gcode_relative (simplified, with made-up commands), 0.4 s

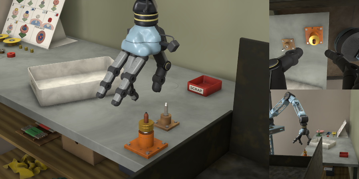R 777 -147 180, -1 0 -100, -98 -22 1, 56, tips 0 -41 176, 30 124 157, 0 38 178, -30 124 157. Camera 278 -994 603, 44 80 -40, 87 -49 -1

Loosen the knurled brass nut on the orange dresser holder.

G91 G1 X0.8 Y-2.2 Z-36.7 A-0.4 B2.0 C-9.6 S55.8
